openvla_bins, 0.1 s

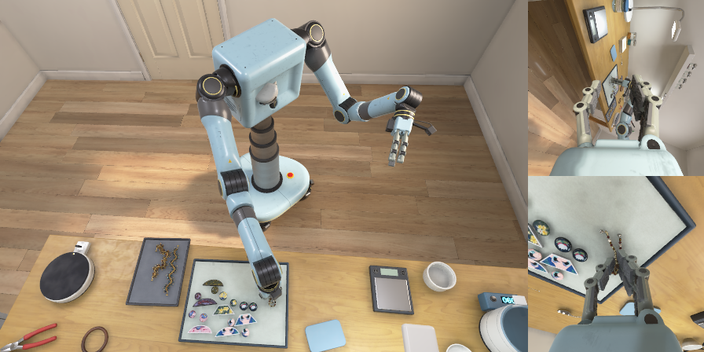R 19 394 1011, 5 58 81, 81 -50 31, 4. L 430 -47 1002, -27 95 -14, -19 -19 -96, 50. Camera 1840, -6 -56 -83

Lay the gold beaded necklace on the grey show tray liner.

125 121 118 115 127 126 12 128 128 128 128 128 128 124
